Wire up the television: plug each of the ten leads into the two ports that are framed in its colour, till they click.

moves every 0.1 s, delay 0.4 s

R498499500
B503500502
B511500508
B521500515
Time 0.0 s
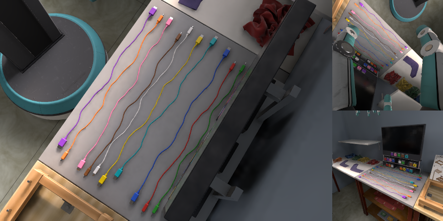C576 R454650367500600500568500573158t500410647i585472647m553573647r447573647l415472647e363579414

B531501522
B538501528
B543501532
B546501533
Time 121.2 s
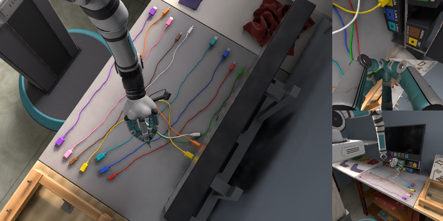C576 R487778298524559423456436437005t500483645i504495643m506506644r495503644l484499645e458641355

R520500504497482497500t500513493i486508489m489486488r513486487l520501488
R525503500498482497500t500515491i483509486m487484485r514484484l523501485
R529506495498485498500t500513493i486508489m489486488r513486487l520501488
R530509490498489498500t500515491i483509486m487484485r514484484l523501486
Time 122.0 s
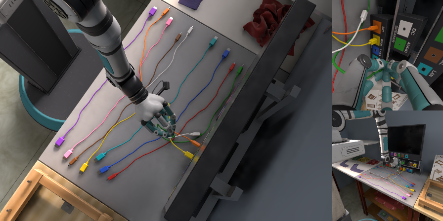C576 R508780301562550440486432428004t500483645i504495643m506506644r495503644l484499645e456648348

R500499499
hold
hold
hold
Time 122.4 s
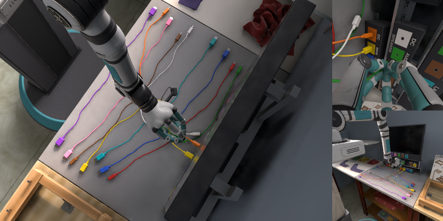C576 R514782298565549442488432428004t500483645i503495643m505506644r495503644l484499645e456651347

hold
R498499500
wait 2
R500499499
R505497496500500501500
R511495493499500503500
R514495492
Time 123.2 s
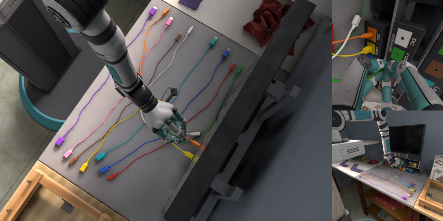C576 R514782298565550442488432428005t500483645i503495643m506506644r495503644l484499645e456651347

R512496493499500501500
R508498495
R506498496
R504499497
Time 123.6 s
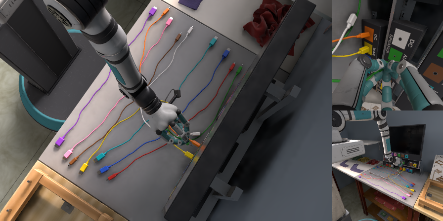C576 R518781295564551442490431429005t500483645i503495643m506506644r495503644l484499645e456651347

R503499497
R502499497
R502499497
R502499498500500500500t500514492i484509488m488485486r514485485l522502486
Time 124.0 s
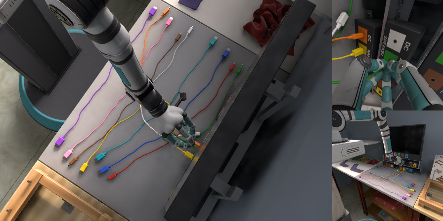C576 R521781294563551441490430429005t500483645i503495643m506506644r495503644l484499645e457652348

Rt500516490i482510485m486483484r515483483l525503484
Rt500518489i480510482m485481481r517481480l527503481
hold
hold
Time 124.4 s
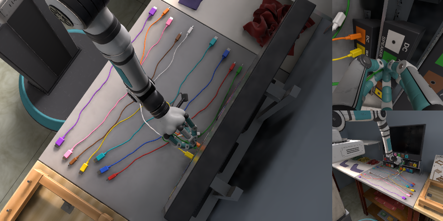C576 R522781293563551442490430429004t500483645i503495643m506506644r495503644l484499645e457652348

R501499499i480510483m485481482
R502498499
R502499499
R502500499
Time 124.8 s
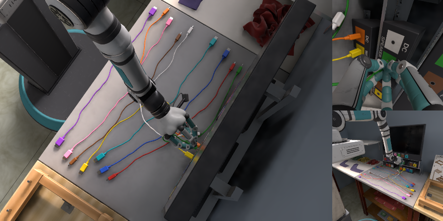C576 R523781293563551442490430429004t500483645i503495643m505506644r495503644l484499645e457652348

R501501499
R501501498
R501500497
R501498497
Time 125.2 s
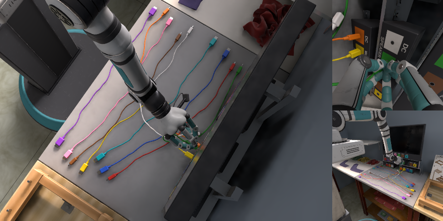C576 R523781293563551442490430429004t500483645i503495643m505506644r495503644l484499645e457652348

R502498498
hold
R503499498
hold
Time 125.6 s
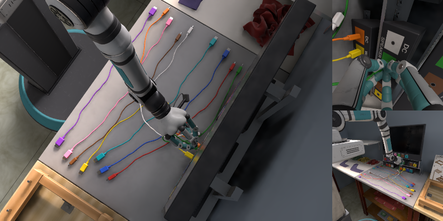C576 R523781293563551442491430429004t500483645i503495643m505506644r495503644l484499645e457652348

R502500498
hold
hold
hold
R502499498
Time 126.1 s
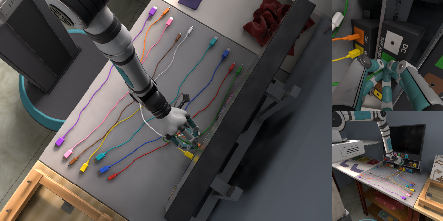C576 R523781293563551442490430429004t500483645i503495643m505506644r495503644l484499645e457652348

R503498497
R504498497
R505499497
R506500496
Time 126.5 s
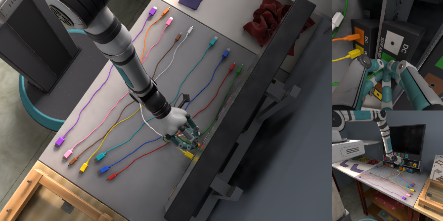C576 R523781293563551442490430429004t500483645i503495643m505506644r495503644l484499645e457652348

R505501495
R505501495
R506500493
R508500492
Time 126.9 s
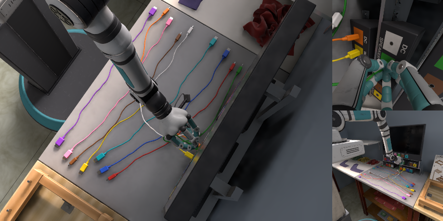C576 R524781292563551442490430429004t500483645i503495643m505506644r495503644l484499645e457653348

R510500492
R511501492
R510501492t500517490
R509501493
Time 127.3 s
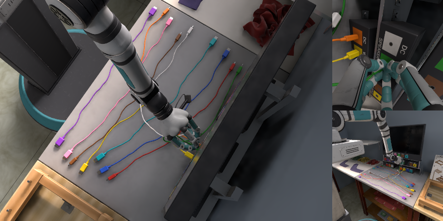C576 R525781292563552442491431429004t500483645i503495642m505506644r495503644l484499645e457653348

hold
hold
R502499497501499501500t500509496i490505493m492490492r509490491l515502492
R495496502502499502500t500501500i499500500m500499500r500499500l501500500
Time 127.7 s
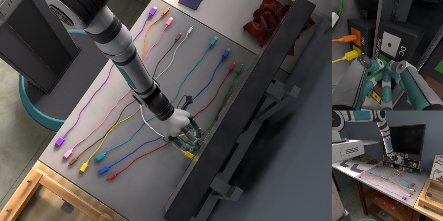C576 R526781291563552442491431429004t500484644i502495642m505505644r495503644l484500645e457653348

R485492509502499502500t500499500i501500500m500501500r500501500l499500500
R477487514502500502500r499501500
R481475512502500502500t500496500i508499501m503505500r497506500l499497499
R490467508502499502500t500492501i516498503m506510501r493513501l496495500
R487476512504498504500i516498503m506510501r492514501
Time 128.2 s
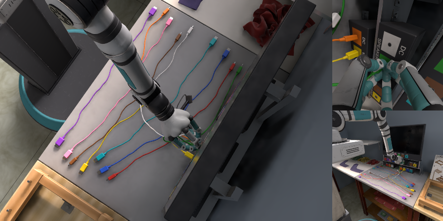C576 R525780292562554443493432427007t500482646i503494643m507507645r494503645l482499646e456649348

R478490520506497506500t500497500i512499502l497496500
R472497525506496507500l499498500
R469497527505496506500t500502501i503500501m501502501r499503501
R467496528504496505500t500502501i502500501
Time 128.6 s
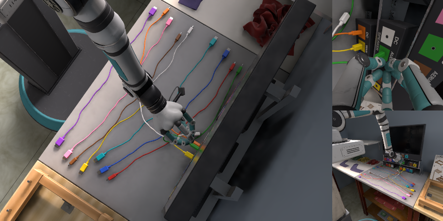C576 R518770297561558446496434425021t500476646i513493645m510514645r490511645l479496646e453635350

R467495528504497505500
R468493527504497505500
R469492527504496505500l500499501
R469490527504496505500
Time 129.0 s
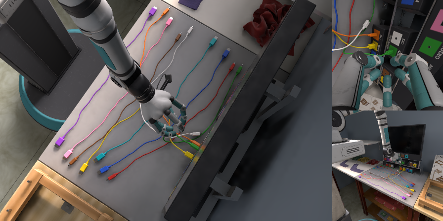C576 R506769308557568454506440420032t500475647i522493646m514519646r486519646l477493646e449626352

R470489527504496505500
R471488526503496505500
R473489524503497504500
R478491520503498503500
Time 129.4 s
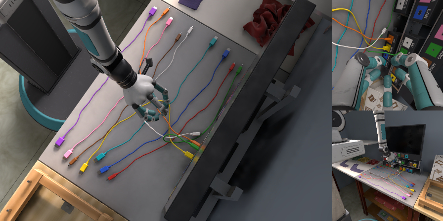C576 R492766321554574461515446417032t500476647i522493647m514519647r486520647l477493647e445617354

R483493514502498503500
R491496508
R497498502
hold
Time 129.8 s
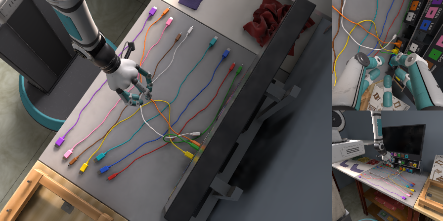C576 R480761332551580467523451416032t500476647i522493647m514519647r486520647l477492647e440609358

hold
R498499500
hold
R499500499t500499500i501499500m501501500l499500500
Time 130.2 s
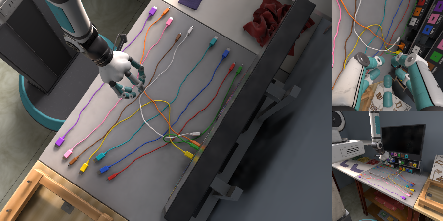C576 R477760334550581469525452416032t500476647i523493647m514519647r486520647l477492647e439608359

R501506495501498501500t500495500i505498500m503504500r497503500l496499500
R502513490502496503500t500494500i506498500m504505500r497505500l494498500
R504521484503495506500r497504500
R506527480504493507500
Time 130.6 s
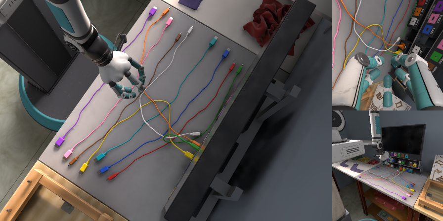C576 R477760334550581469525452416032t500476647i523493647m514519647r486520647l477492647e439608358

R508531478504492507500
R508533477504493508500
R508535478504493508500
R509536480503494507500
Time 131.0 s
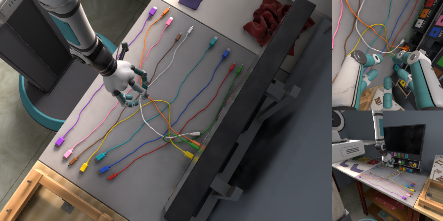C576 R479769328546586476535458416043t500470647i528491647m517524647r483524647l472491647e440614352

R510537483502496505500
R510537485501498502500
R510537488500499501500
R510535490
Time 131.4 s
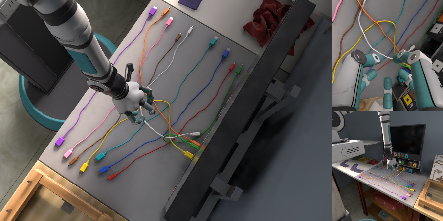C576 R483785319537592486548468418044t500470647i529491647m518524647r483524647l471491647e443628343

R509530492
R507523493
R505517495
R503512497
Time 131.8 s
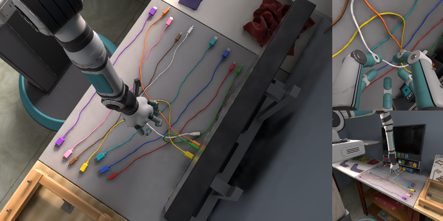C576 R488802313535593487551470419044t500470647i529491647m518524647r483524647l471490647e447645339

R502506498
hold
hold
Rt500502500i498501500m499498500r501499500l503501500
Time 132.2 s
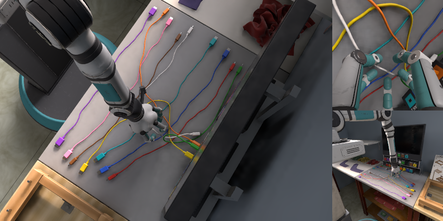C576 R491810311535593487551470419044t500470647i529491647m518524647r483524647l471490647e449654338

Rt500503499i496501499m498497499r502497499l504502499
Rt500506497i491503496m494492496r505493496l509503496
R499500499t500510496i486504494m491488494r509488494l514505494
Rt500499501i501500501m500501501r499501501l500500501
R499500499t500499502i502499503m501502503r499502503l499499503
R500500499t500500502i502499503m501502503r499502503l499499503
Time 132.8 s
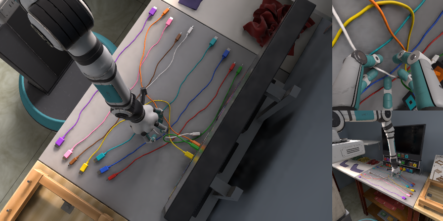C576 R491811311535593487550470419039t500473646i526491646m516522646r484522646l474492646e449654338

R500500499t500503501i498501501m499498501l503501501
R499500499t500504500i496501500m498497500r502497500l504502500
R499500499t500504500i496502500m498496500r502497500l504502500
R499500499t500504500i496501500m497496500r502497500l505502500
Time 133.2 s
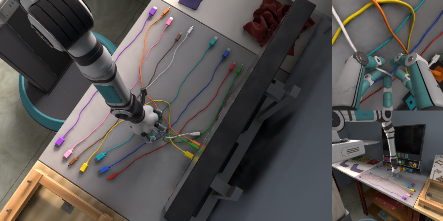C576 R491811310535593487550470419032t500476646i522493646m514519646r486519646l479493646e449655337

R499500499t500504500i496501500m497496500r502497500l505501500
R499500499t500504500i496501500m497496500r502497500l505501500
R500500499t500504500i496502500m497496500r502497500l504501500
R500500499t500504500i496502500m497496500r502496500l503501500
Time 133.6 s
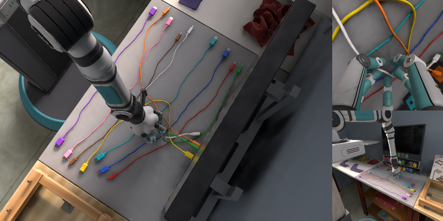C576 R491812310535593487550470419023t500481646i518494646m511515646r488516646l483495647e449655337

Rt500504500i496502500r503496500
Ri497501500r503496500
Rt500503499i495501498m496495497r503496498l506502497
R499499500t500508495i488504493m491489492r507491493l514504492
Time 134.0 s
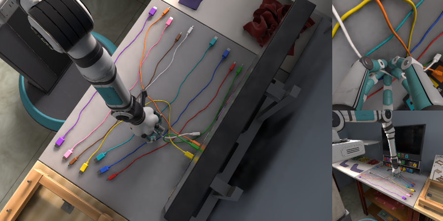C576 R492812309535593487550470419014t500486646i514495647m508511647r490513646l488496647e449656337

Rt500512493i484505489m488485489r510487489l518506489
R499500500i485505490
R499499500m490486490r509488491
R497494500i486505491l514504491
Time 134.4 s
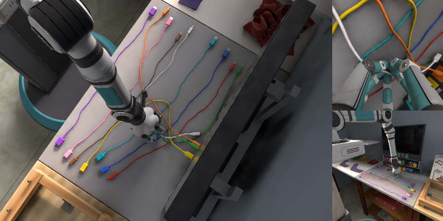C576 R492812309535593487550470419009t500488647i511496647m507509647r492511647l490497647e449656337

R495489501500500499500r510488491
R493486501i485505490m490486489l515504490
R491484501500500499500t500511494r510487490
R488484501499500498500m490485489
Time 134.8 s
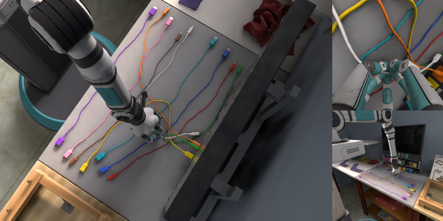C576 R491812309535593487550470419005t500490645i509497645m505508646r493509645l494498645e448655337

R486485502499500498500t500511493
R485487502499500498500
R485488501499500497500
R484490501499500497500
